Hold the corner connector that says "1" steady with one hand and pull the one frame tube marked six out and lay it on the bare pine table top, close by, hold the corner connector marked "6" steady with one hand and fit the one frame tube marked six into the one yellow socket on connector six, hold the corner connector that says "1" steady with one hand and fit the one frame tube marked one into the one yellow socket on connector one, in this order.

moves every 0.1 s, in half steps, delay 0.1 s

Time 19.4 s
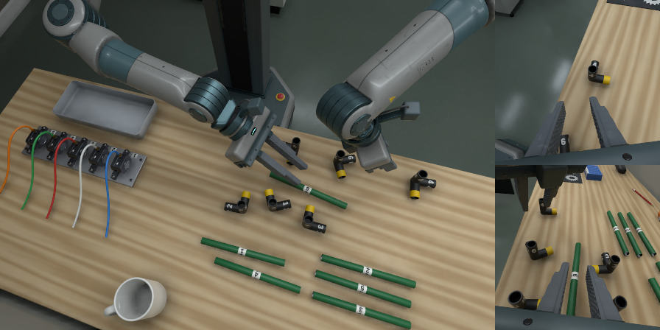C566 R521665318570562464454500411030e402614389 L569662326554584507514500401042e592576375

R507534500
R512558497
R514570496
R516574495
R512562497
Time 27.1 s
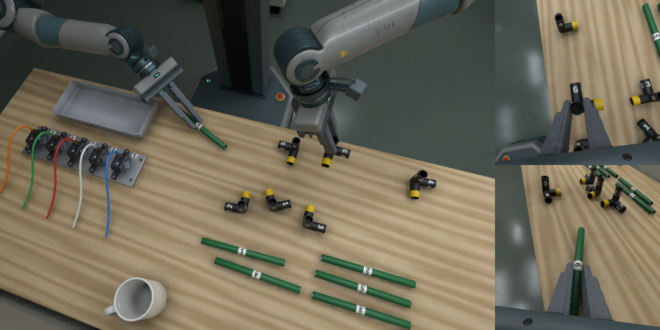C566 R454682365557562447432500427015e336637431 L537659333534593484459500409020e590574374

L438490505500554500500e480490484
L437490503500554500500e480488484
L437490503498554501500e478488485
L438492505501554502500
L437492506501552502500
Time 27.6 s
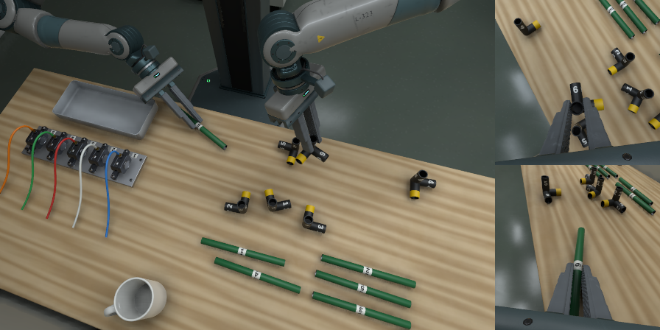C566 R454682365557562447432500427015e336637431 L525657333527593473429500430020e586572371

L437494506501552502500
L437496506498552501500
L437500506498554501500
L437502506498554501500
L435502507500554500500
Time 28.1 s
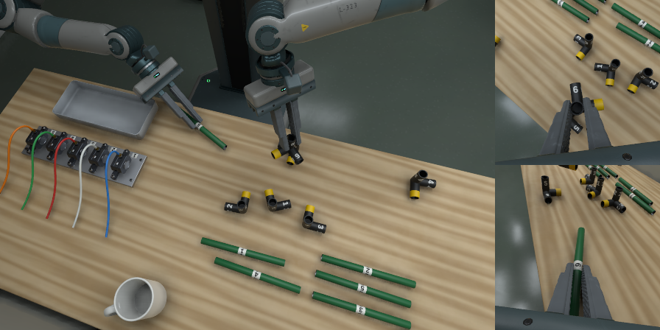C566 R454682365557562447432500427015e336637431 L513657334515593466408500460020e583571369

L436504509500552500500
L436504509500552500500e476494485
L435504507500552500500
L436504509500554500500
L436504509500554500500
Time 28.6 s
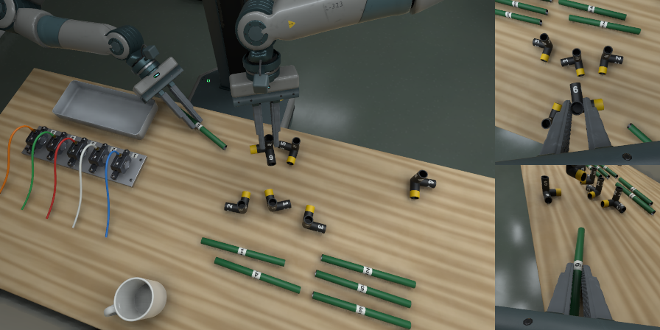C566 R454682365557562446432500427015e336637431 L500658335502593463400500494020e579571366

L436504509498554501500
L436506509499552503500
L439506509499552503500
L447512511501552502500
L458518509500554500500
